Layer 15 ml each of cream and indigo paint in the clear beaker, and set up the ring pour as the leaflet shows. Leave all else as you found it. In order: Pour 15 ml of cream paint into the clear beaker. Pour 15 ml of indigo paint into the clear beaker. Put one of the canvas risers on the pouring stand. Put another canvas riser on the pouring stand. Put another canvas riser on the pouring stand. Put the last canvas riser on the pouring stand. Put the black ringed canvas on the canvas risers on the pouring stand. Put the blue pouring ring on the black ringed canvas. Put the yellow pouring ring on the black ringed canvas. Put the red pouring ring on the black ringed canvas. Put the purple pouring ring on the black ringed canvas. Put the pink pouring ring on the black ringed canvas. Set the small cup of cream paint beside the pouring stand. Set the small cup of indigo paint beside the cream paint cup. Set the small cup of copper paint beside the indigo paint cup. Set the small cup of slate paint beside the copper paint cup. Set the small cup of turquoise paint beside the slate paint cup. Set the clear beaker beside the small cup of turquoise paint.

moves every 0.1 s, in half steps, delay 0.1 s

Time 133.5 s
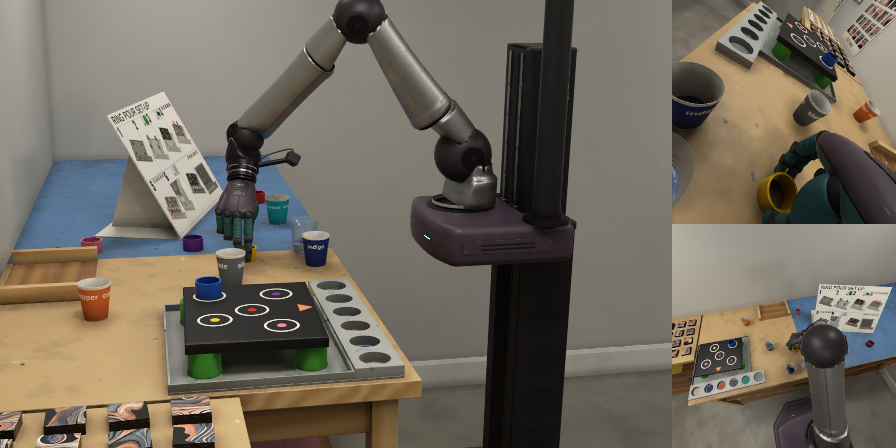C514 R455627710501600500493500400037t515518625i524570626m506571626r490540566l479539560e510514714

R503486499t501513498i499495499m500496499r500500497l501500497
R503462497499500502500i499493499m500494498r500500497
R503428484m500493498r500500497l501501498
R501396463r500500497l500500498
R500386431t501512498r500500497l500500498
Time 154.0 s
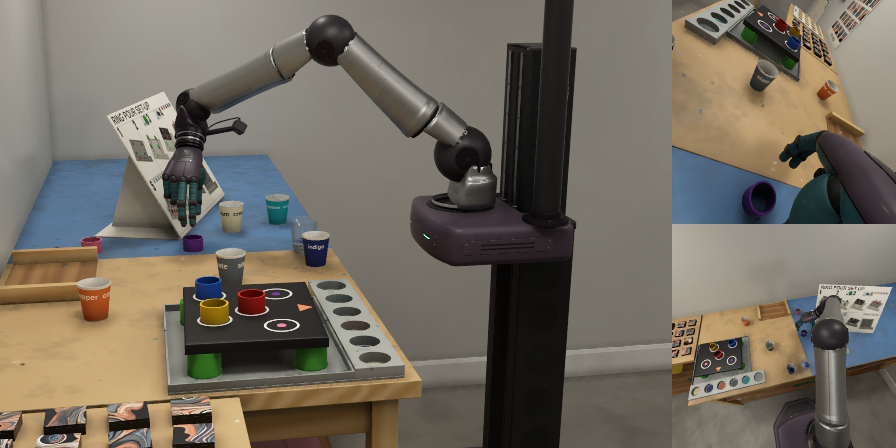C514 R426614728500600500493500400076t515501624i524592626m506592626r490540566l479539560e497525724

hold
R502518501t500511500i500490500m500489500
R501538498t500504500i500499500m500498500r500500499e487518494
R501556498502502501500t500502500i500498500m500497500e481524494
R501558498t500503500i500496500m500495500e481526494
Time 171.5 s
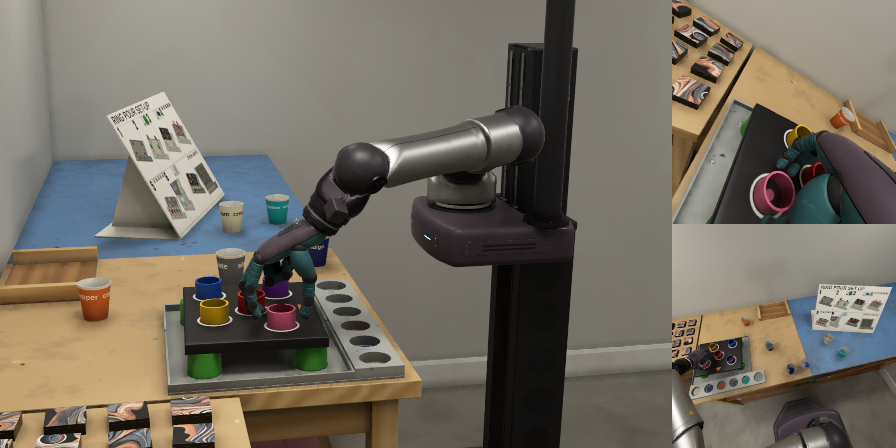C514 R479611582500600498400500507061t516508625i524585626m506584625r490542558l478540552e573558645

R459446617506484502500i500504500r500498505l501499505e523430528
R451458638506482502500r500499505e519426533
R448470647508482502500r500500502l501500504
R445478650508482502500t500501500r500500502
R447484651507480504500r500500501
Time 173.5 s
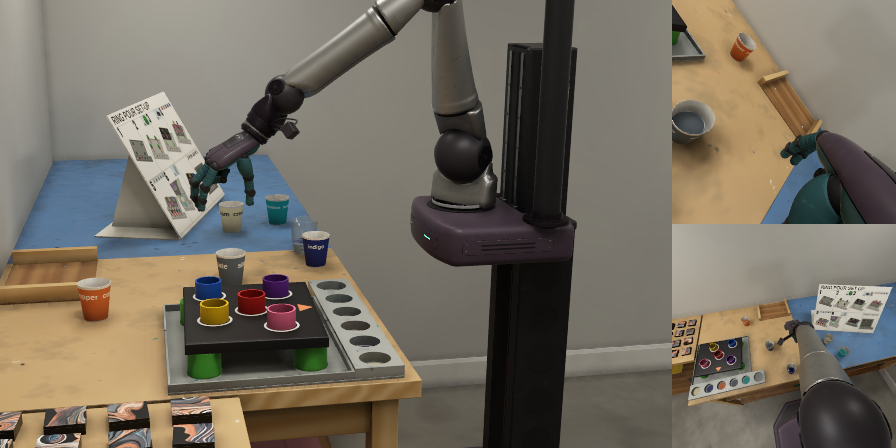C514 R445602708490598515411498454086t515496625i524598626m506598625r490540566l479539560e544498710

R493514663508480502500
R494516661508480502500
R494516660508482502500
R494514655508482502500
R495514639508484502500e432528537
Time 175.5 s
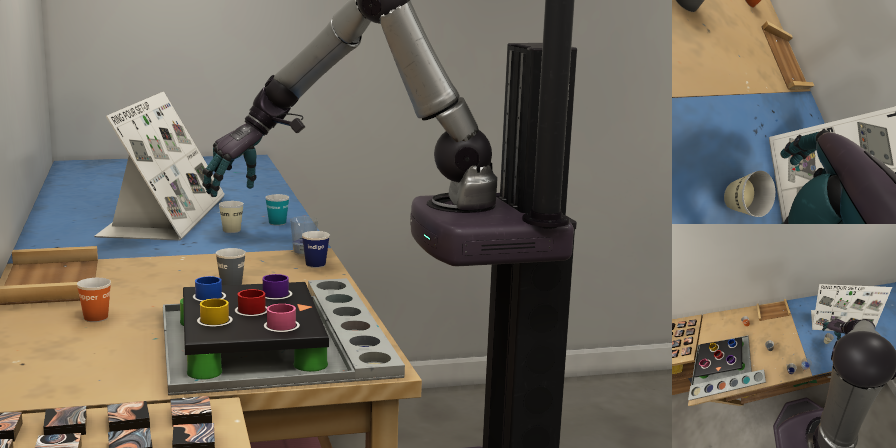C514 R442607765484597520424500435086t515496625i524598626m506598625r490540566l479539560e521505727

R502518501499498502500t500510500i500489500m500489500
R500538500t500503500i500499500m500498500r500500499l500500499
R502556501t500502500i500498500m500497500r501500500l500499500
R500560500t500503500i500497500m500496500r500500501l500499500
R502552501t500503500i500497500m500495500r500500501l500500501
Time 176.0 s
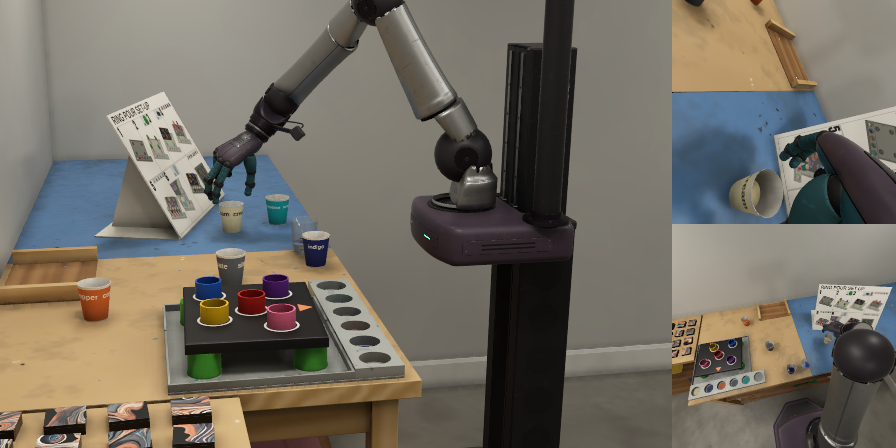C514 R442613765483597519425500434077t515501625i524594626m506593625r490540566l479539559e518507728

R502540501i500497500m500496500l500501500
R502522501t500502500i500497500
R502510501i499500500m500498500r500500499
Rt500506500i500498500m500496500r500500497l500500497
Rt500499500i500501500m500499500r500500499l501500500
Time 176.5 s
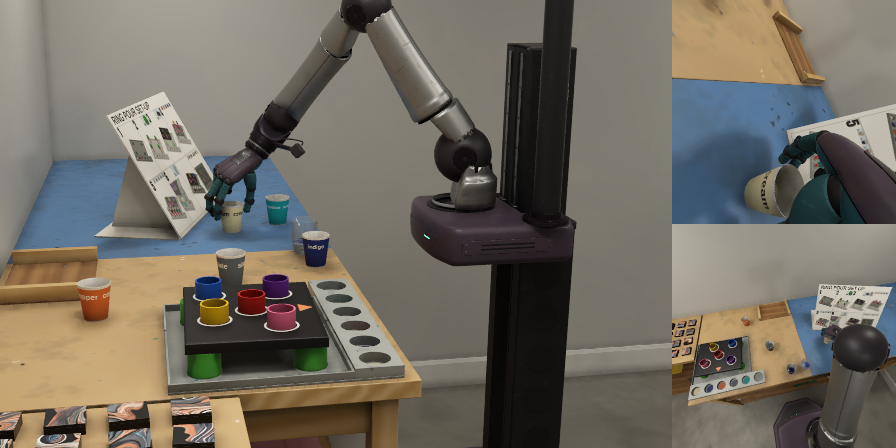C514 R442621765483597519425500434068t515505625i524588626m506587625r490540566l478539560e514510730

Rt500504500i500497500m500498500r500500499l501500499
Rt500500499i500501500r500500501l500500501
Rt500502500i500497500m501495500r500500501l500500501
Rt500503500i500497500m501495500
Rt500505500m500495500
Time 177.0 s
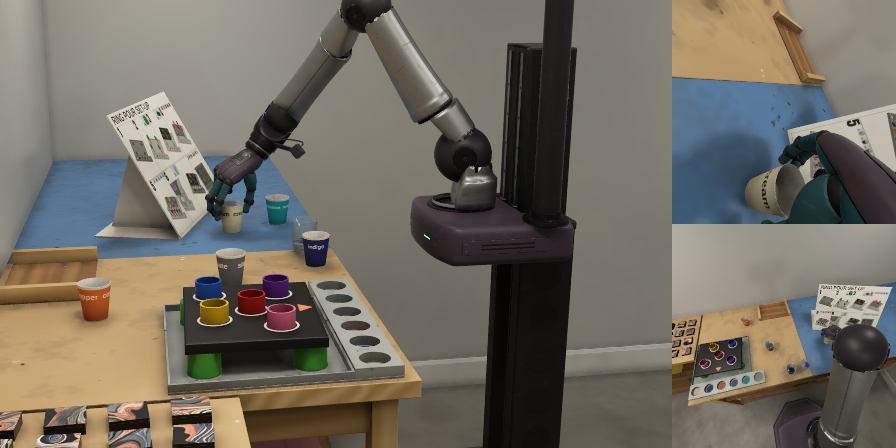C514 R442621765483597519425500434062t515508624i524588626m506583625r490540565l479539559e514510730

Rt500504500i500497500m500495500
Rt500504500i500497500m500495500
Rt500504500i500496500m500495500
Rt500504500i500496500m500495500
Rt500504500i500496500m500495500
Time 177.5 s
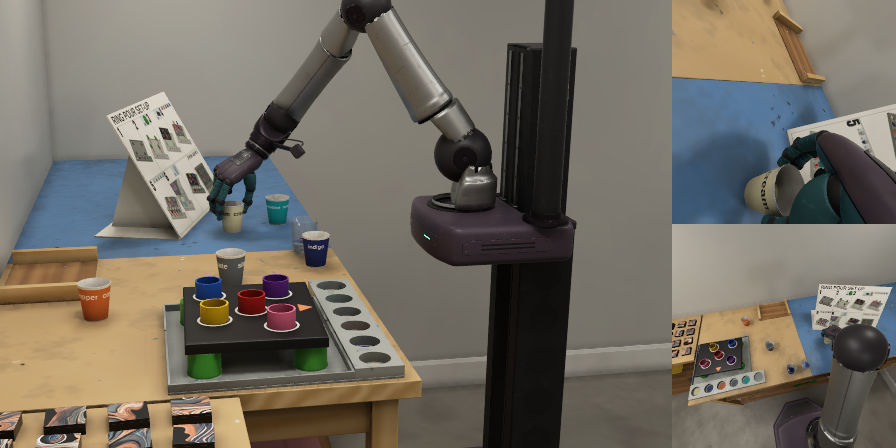C514 R442621765483597519425500434049t515514625i524582626m506575626r490540566l479539559e514510730

Rt500499500i500495500m500500499
Ri500495500
Ri500494500
Ri500494499
Ri500493500
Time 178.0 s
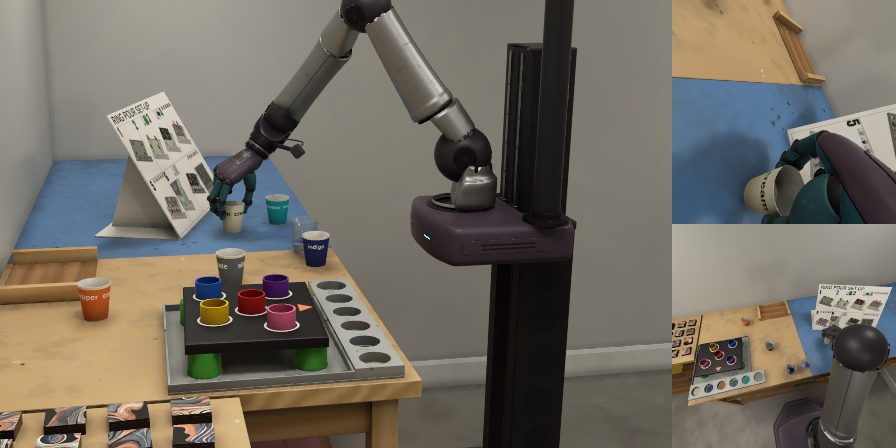C514 R442621765483597519425500434045t515514625i524574626m506574625r490540566l479539559e514510730

Rt500505499i500498499m500499500
Rt501511499i500498500m500497500r500500497l500500498
R503494499
R507478490i499495499r500500497l501500497
R512458474i499493498m500496499r500500497e535478475
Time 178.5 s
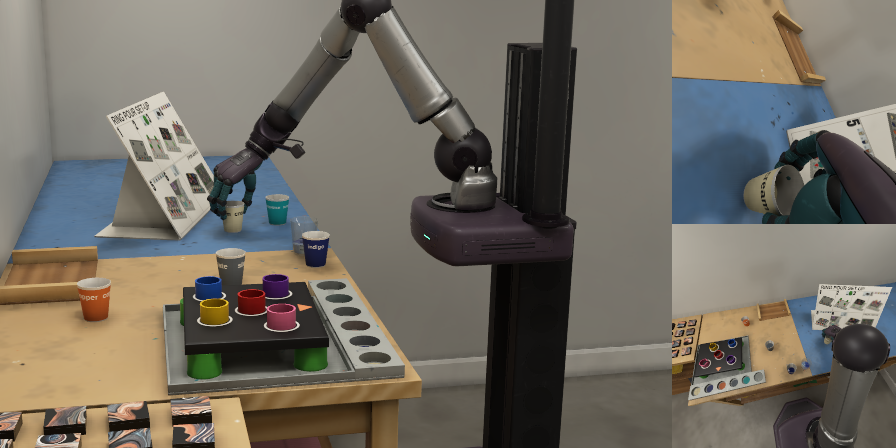C514 R442621765483597519425500434042t515517624i524574626m506574625r490540564l479539558e514510730

R524442444r500500497l501501498
R534436412i499494499r500500497l500500498
R544440386
R551446369r500501498l500500498
R555454362
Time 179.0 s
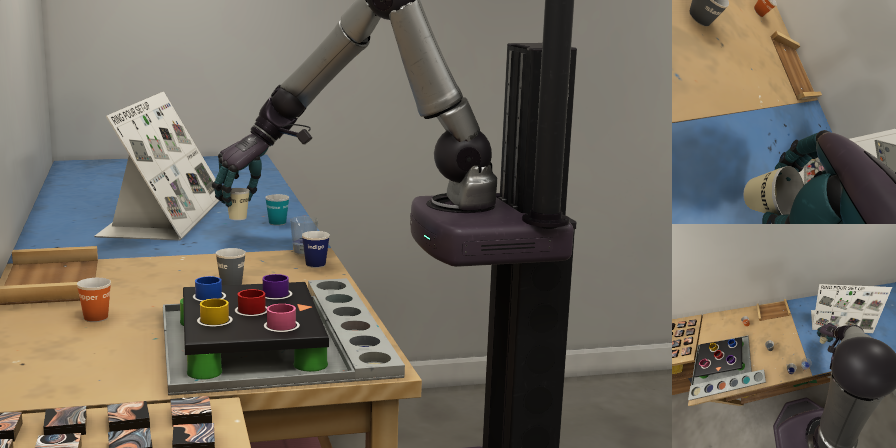C514 R447610752482597519425500434040t515517624i524572625m506572625r490540560l479539555e528502724

R557460358
R555464356r499501499l500501499
R555470356
R553472364
R550476371
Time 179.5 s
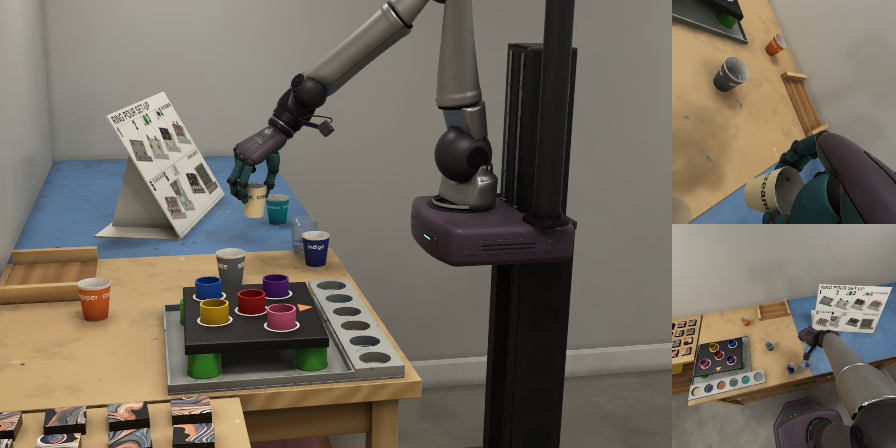C514 R458601721483596520425500434040t515517624i523572625m506572625r490542558l478541553e554495723

R547480381
R544482386
R543486390
R543486388
R546488385
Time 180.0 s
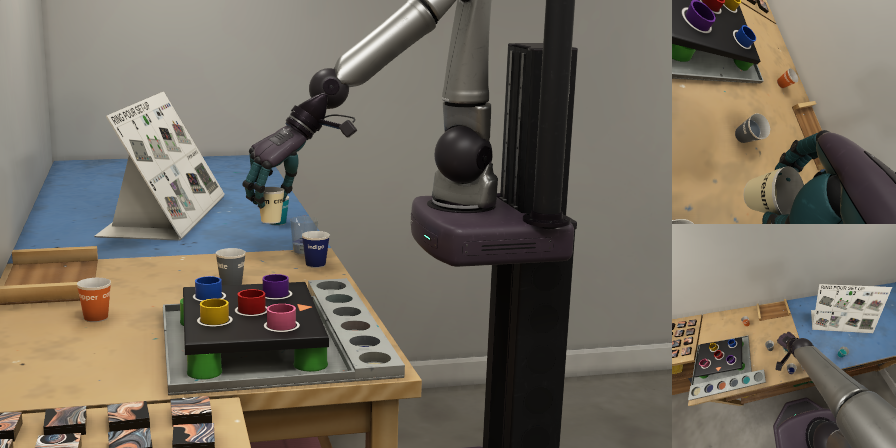C514 R468597694482596520425500434040t515517624i523571625m506572625r490542558l478541553e563494728

R549490375
R552492365
R555494358
R556496354e480504442
R558500355
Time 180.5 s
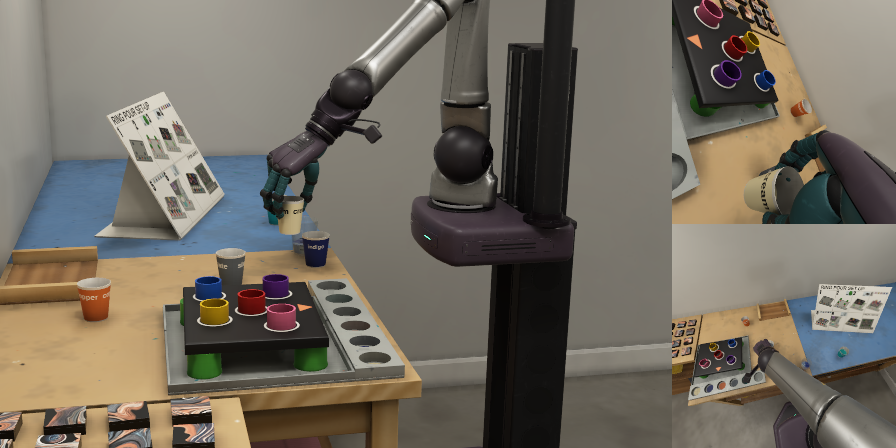C514 R479595666482596520425500434040t515517624i523571625m506572625r490542558l478541553e561494724

R558504355
R557508356
R556510354
R558512355
R558514355
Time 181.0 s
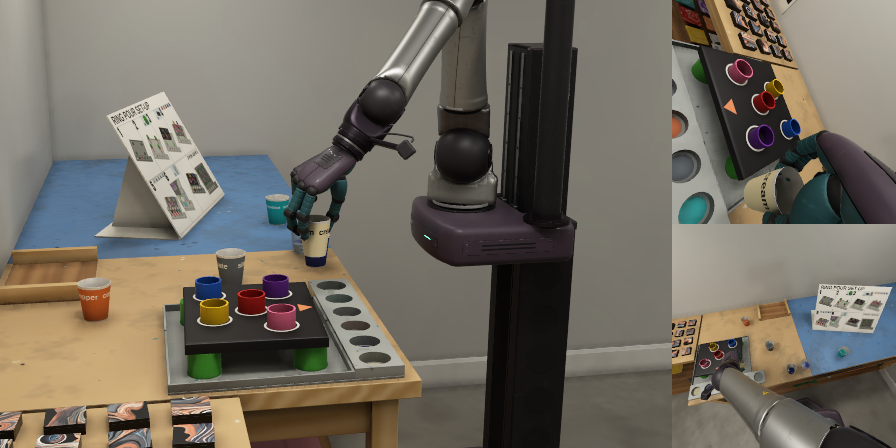C514 R490596637483596520425500434040t515517624i523571625m506572625r490542558l478541553e558497707

R557518356
R557520356
R557522356
R557522356
R553526364
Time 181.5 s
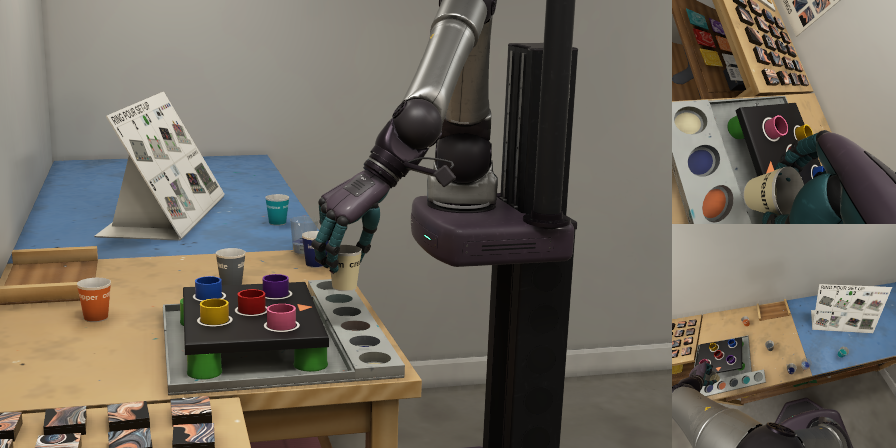C514 R503601601483596520425500434040t515517624i523571625m506572625r490542558l478541553e557506685

R549528377
R540530399
R531530428
R517524457
R510514480
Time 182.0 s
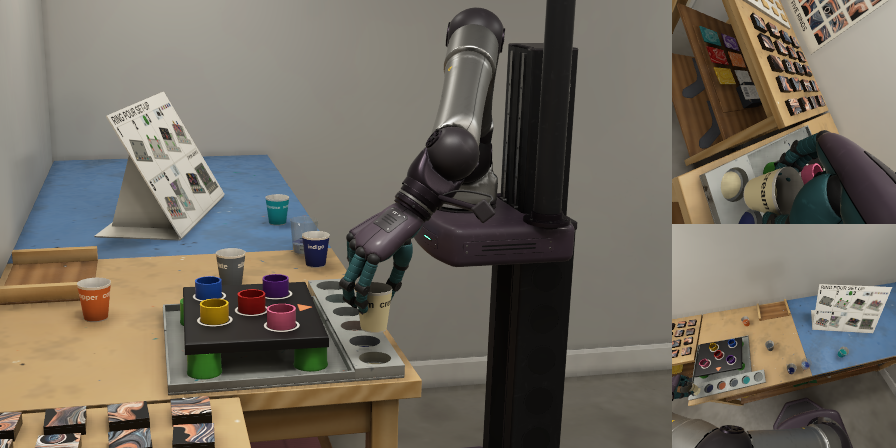C514 R513607576483596520425500434040t515517624i523571625m506572625r490542558l478541553e558520666

hold
hold
hold
hold
hold
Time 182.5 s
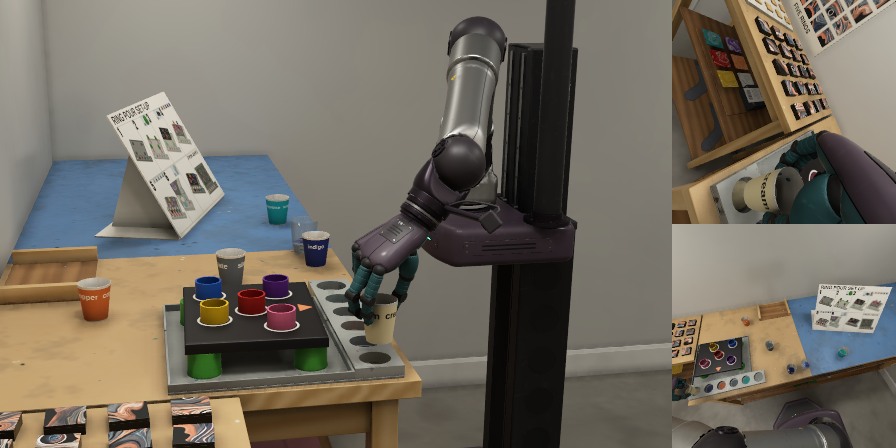C514 R514609573483597519425500434040t515517624i523571625m506572625r490542558l478541553e559523663

R499496504
R498496506
hold
hold
hold
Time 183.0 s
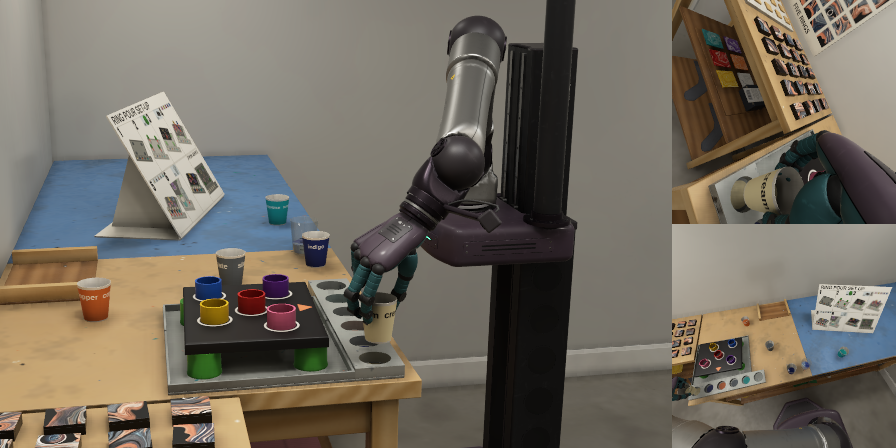C514 R514609573483597519425500434040t515517624i523571625m506572625r490542558l478541553e558523664

R500512500
R498526499502500501500
R498536499504500501500
R498538499504500501500
R500536500t500507499i500496499r500501499
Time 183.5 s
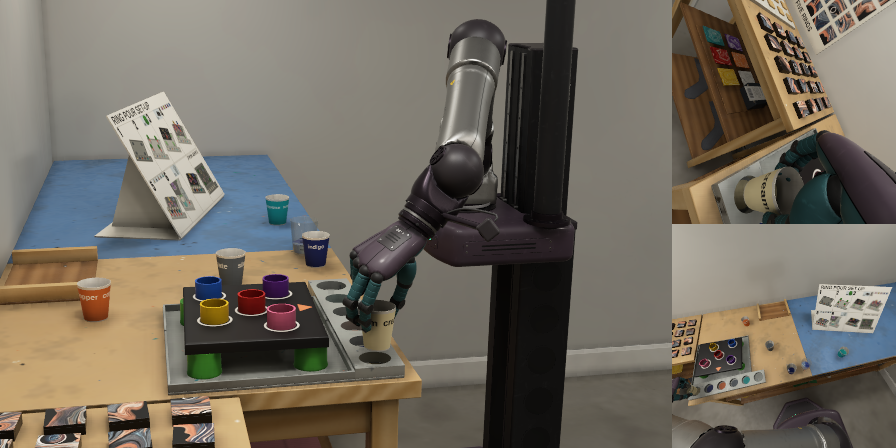C514 R514612573483596520425500434040t515517624i523571625m506572625r490542558l478541553e558525662

R501534503
R501526503
R501520503
R501510503
hold
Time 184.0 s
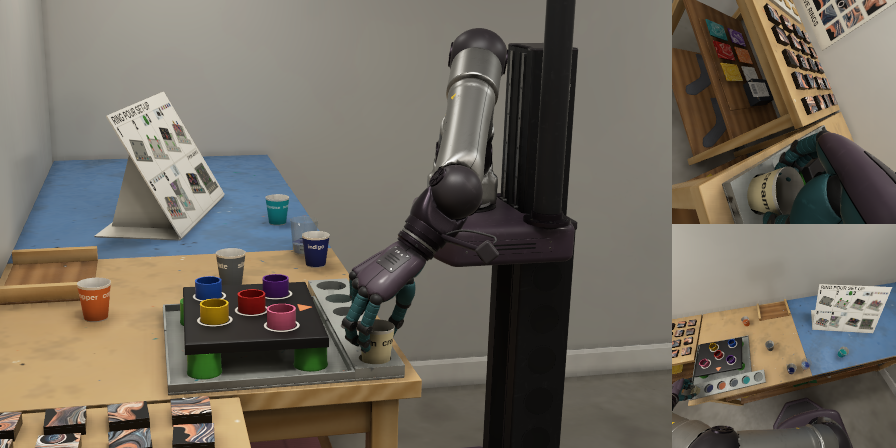C514 R513620573482596521425501434039t515517624i524572625m507572625r490542557l478541552e559528659

hold
Rt500505500i500497500
R501496503t500502500i500499500m500499500
Rt500499500i500501500m500501500
Rt500497500i500503500m500503500
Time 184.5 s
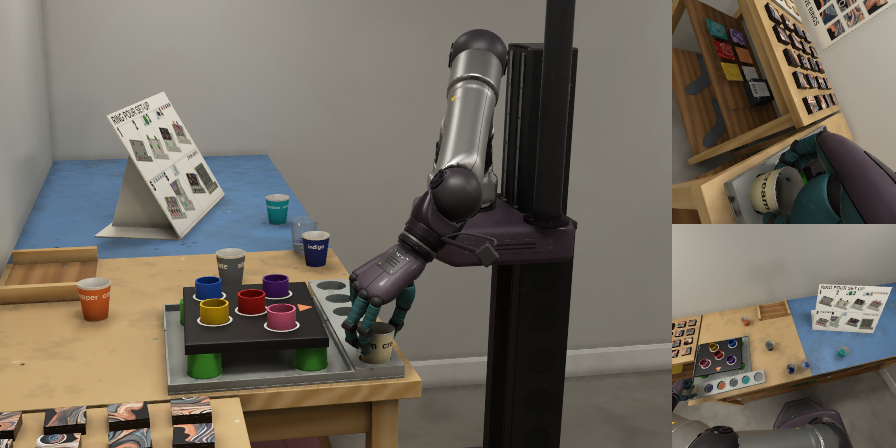C514 R513620573482596521425501434040t514517624i524572625m507572625r490542557l478541552e559528659

Rt500495500i500505500m500505500
R501494503t501484500i500518500m500518500r500499504l500499502
R496474511500502500500t501482500i500523500m500523501l501498503
R492450525500504500500m500518500l500499505
R477432560500514500500r500500502
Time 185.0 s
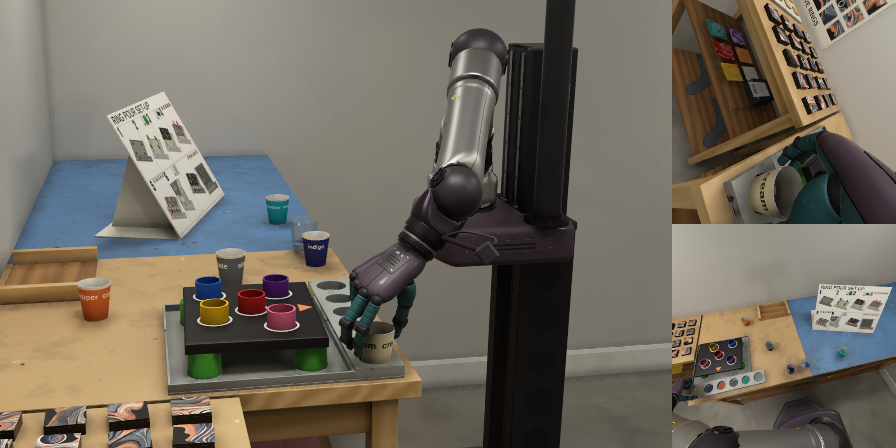C514 R513620573482596521425501434065t515505625i524585626m507585625r490542559l478540554e559527660

R465430594500524500500r500500502l500500503
R451440625500534500500r500500502
R446452640500536500500r500500502
R445466650500538500500r500500502l501500501
R446474653500536500500
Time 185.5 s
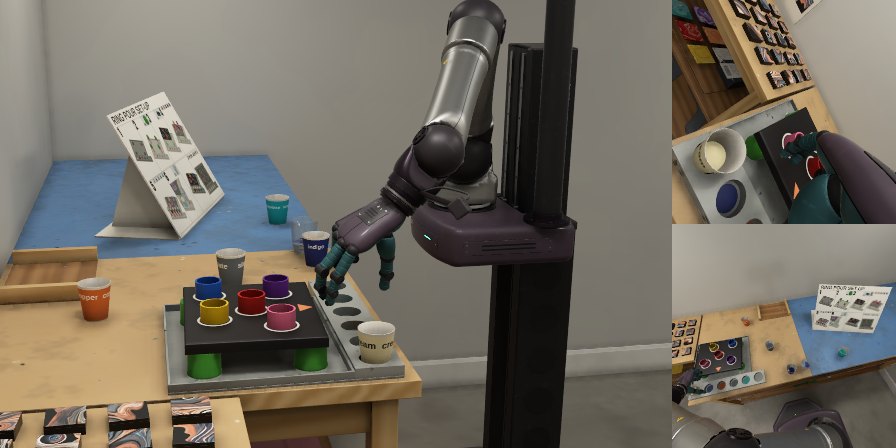C514 R506606593486596524414500448087t515496624i524598625m507598625r490541564l478539559e559514673

R451482657500538500500
R459488659500536500500r500499501
R467492661502538501500
R470496663502536501500r500499501
R476500664502538501500
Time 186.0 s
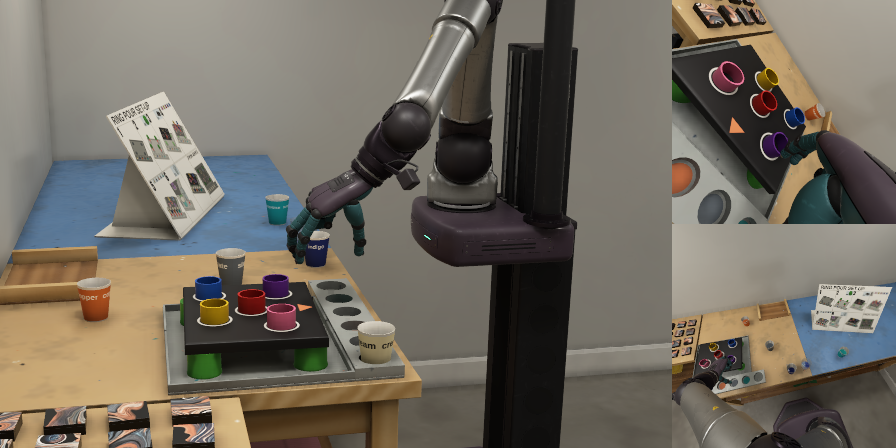C514 R496602626493596526404500474087t515496624i524598625m507598625r490541565l479539559e560503690

R481504664499536502500
R484508665499538502500
R489510664500536500500
R491512665500538500500
R491512663500536500500
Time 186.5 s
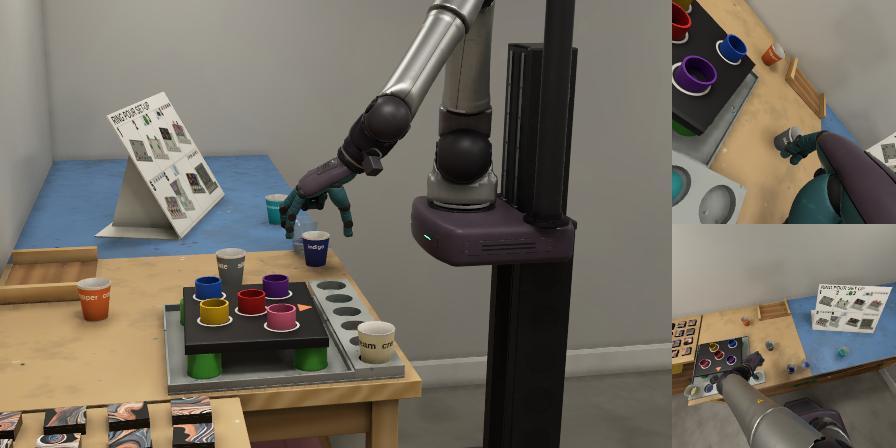C514 R491603662500597526400499502087t515496624i524598625m507598625r490540566l479539559e561497706

R493512659500536500500
R493512651500534500500
R494510626502528501500
R498508596502522501500
R499504556
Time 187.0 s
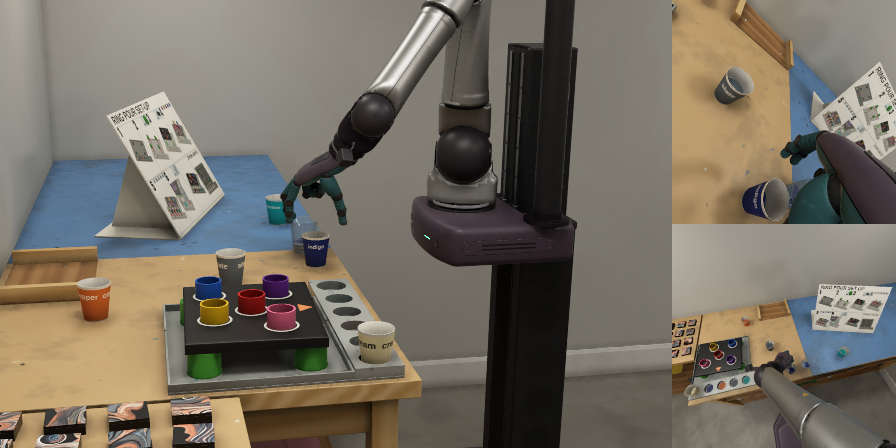C514 R490606695507597524404500527087t515496624i524598625m507598625r490540566l479539559e562494721

R500500527500506500500
hold
hold
R500500500
R500504500t500506500i500494500m500494500
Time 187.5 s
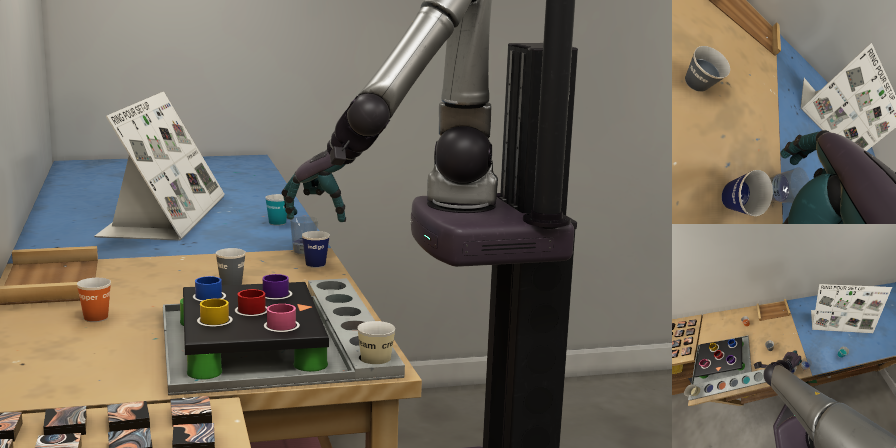C514 R490606702508597524405500532087t515496624i524598625m507598625r490540566l479539559e562494723

R500520500t500502500i499499500m500499500
R500538500t500507501i499497501m500496501r500500498l500500499
R500556500501500498500t500504500i500495500m500495500r500500501l500500501
R500564500i500496500m500495500r500500501l500500501e482514415
R499556502i500498499m500495499r500500501
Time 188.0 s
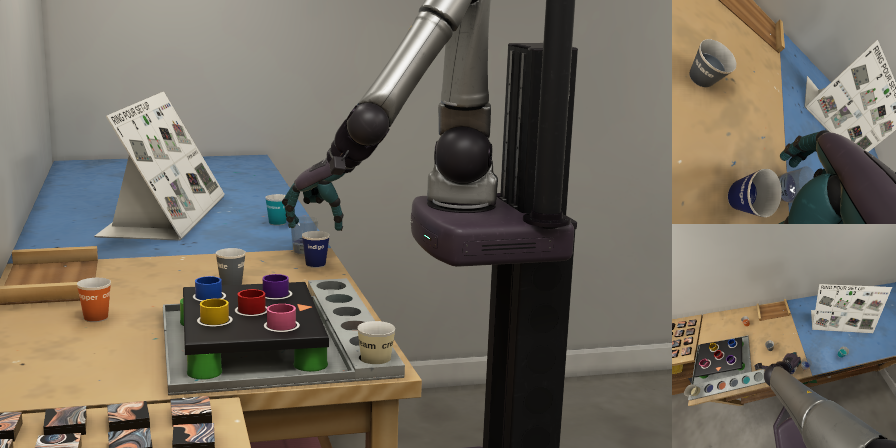C514 R490612702508597525405500533075t515502625i523593626m507592626r490540565l479539559e560495716

R501544503t500503500i500497500m500497500
R501524503i500499500r500500499l500500499
Ri500497500
Rt500502500m500498500
Rt500501500m500499500
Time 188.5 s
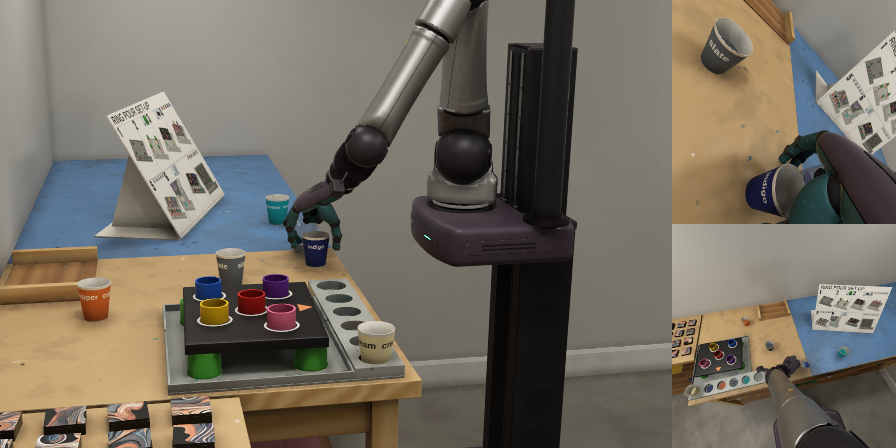C514 R490621702509596525405500533067t515506625i524589626m507588625r490540566l478539559e558498705

Rt500503500i500499500m500498500
Rt499500500m500501500r500500501
Rm500501500
Rt500503500i500495500m500495500
Rm500495500
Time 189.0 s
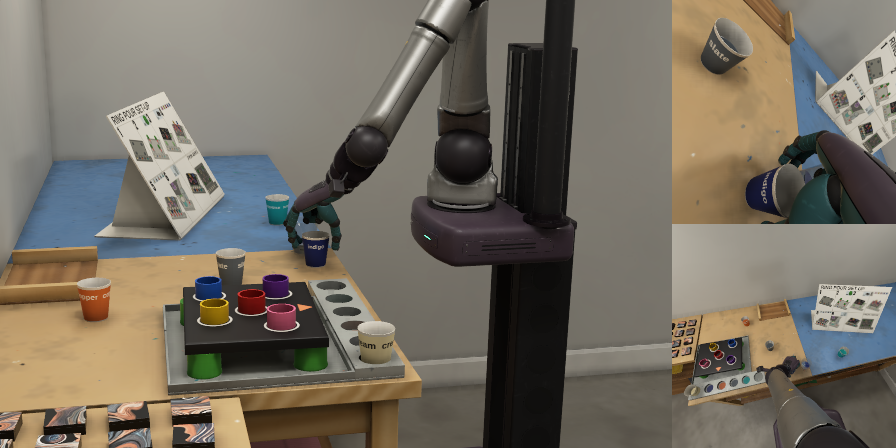C514 R490621702509596525405500533064t515508625i523587625m506586625r490540566l478539559e558498705

Ri500495500m500495500
Rt500503500i500495500m500495500
Rt500503500i500495500m500495500
Rt500504500i500495500m500495500
Rt500504500i500495500m500495500
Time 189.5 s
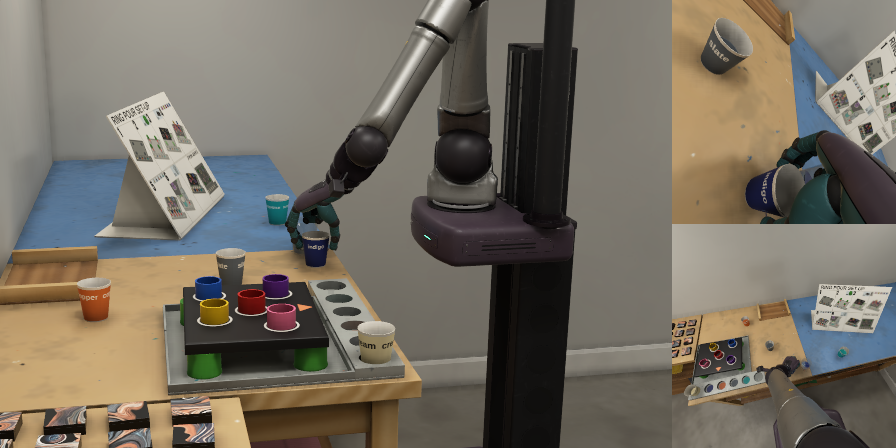C514 R490621702509596525405500533051t515512625i523578625m506578625r490540566l478539559e558498705

Rt500504500i500495500m500495500
Rt500505500i500495500m500495500
Rt500501500i500499500m500499500
Rt500506499i500498499m500498499r500500499
Rt500508499m500497499r500500497l501500497
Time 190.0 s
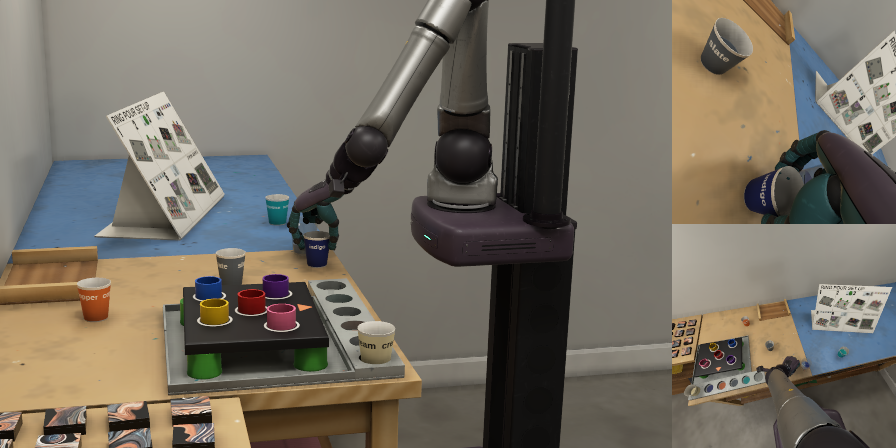C514 R490621702509596525405500533044t515514625i524573626m506574626r490540566l478539559e558498705

R501488498i500497500
R504466489499500502500t500508499i500496500m500495499r500500497
R507446463i500495500r500500497l501500498
R516438428t501508499r500500497l500500498
R522446389
